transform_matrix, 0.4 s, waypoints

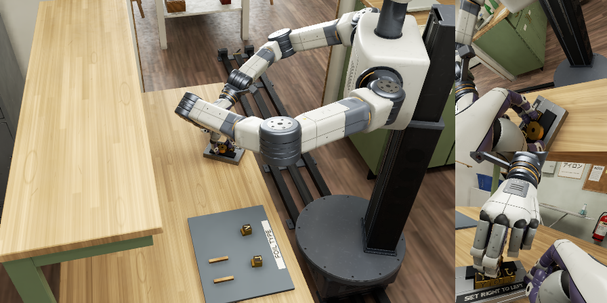R 546 139 27, -2 58 -81, 73 57 39, 0, tips 21 44 80, 17 51 125, 6 43 74, -10 40 66, -23 38 60. L 506 195 46, 0 1 -100, 63 78 0, 33, tips 15 -22 124, 24 -71 125, 6 -71 125, -10 -40 66, -21 -39 59. Base. Camera 326 1281 1004, 11 -74 -66, -99 -15 0
right matrix: -0.685 0.728 -0.021 0.546 0.584 0.566 0.582 0.139 0.436 0.387 -0.813 0.027; gripper: 0.000; thumb: 0.021 0.044 0.080; index: 0.017 0.051 0.125; middle: 0.006 0.043 0.074; ring: -0.010 0.040 0.066; little: -0.023 0.038 0.060
left matrix: -0.778 0.628 -0.002 0.506 0.628 0.778 0.008 0.195 0.007 0.005 -1.000 0.046; gripper: 0.033; thumb: 0.015 -0.022 0.124; index: 0.024 -0.071 0.125; middle: 0.006 -0.071 0.125; ring: -0.010 -0.040 0.066; little: -0.021 -0.039 0.059
base: 0.000 0.000 0.000

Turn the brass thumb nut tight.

right matrix: -0.680 0.733 -0.027 0.546 0.591 0.569 0.572 0.138 0.435 0.373 -0.820 0.020; thumb: 0.021 0.044 0.081; index: 0.017 0.051 0.124; little: -0.022 0.038 0.061
left matrix: -0.985 -0.171 -0.001 0.508 -0.172 0.985 0.007 0.195 0.000 0.007 -1.000 0.046; thumb: 0.015 -0.023 0.124
